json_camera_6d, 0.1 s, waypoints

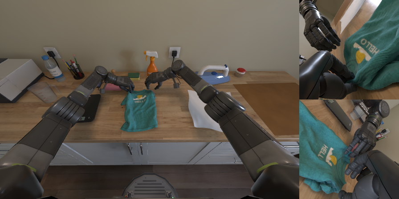R 17 -79 745, -23 46 86, -97 -11 -20, 34, tips 15 22 124, 21 71 125, 4 71 125, -12 71 121, -28 73 109. L -135 -61 775, 24 42 87, -97 11 22, 0, tips 16 -38 126, 23 -52 126, 4 -53 126, -12 -47 121, -28 -49 110. Base. Head 0 48. Camera 1480, 0 -67 -74
{"right": {"position": [0.017, -0.079, 0.745], "rotation": [-0.004, 0.881, -0.473, -0.973, -0.112, -0.200], "gripper": 0.034, "thumb": [0.015, 0.022, 0.124], "index": [0.021, 0.071, 0.125], "middle": [0.004, 0.071, 0.125], "ring": [-0.012, 0.071, 0.121], "little": [-0.028, 0.073, 0.109]}, "left": {"position": [-0.135, -0.061, 0.775], "rotation": [0.004, 0.900, -0.436, -0.970, 0.109, 0.217], "gripper": 0.000, "thumb": [0.016, -0.038, 0.126], "index": [0.023, -0.052, 0.126], "middle": [0.004, -0.053, 0.126], "ring": [-0.012, -0.047, 0.121], "little": [-0.028, -0.049, 0.110]}, "base": [0.000, 0.000, 0.000], "head": [-0.001, 0.836]}

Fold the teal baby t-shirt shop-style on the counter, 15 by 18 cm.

{"right": {"position": [0.023, -0.086, 0.722], "rotation": [-0.014, 0.812, -0.584, -0.984, -0.115, -0.135], "gripper": 0.033, "thumb": [0.015, 0.022, 0.125], "index": [0.021, 0.071, 0.125], "middle": [0.004, 0.071, 0.125], "ring": [-0.012, 0.071, 0.122], "little": [-0.027, 0.073, 0.109]}, "left": {"position": [-0.135, -0.060, 0.776], "rotation": [0.008, 0.903, -0.430, -0.969, 0.114, 0.219], "gripper": 0.000, "thumb": [0.018, -0.065, 0.115], "index": [0.020, -0.036, 0.120], "middle": [0.005, -0.044, 0.122], "ring": [-0.012, -0.048, 0.122], "little": [-0.028, -0.050, 0.110]}, "base": [-0.001, 0.000, 0.000], "head": [-0.004, 0.834]}
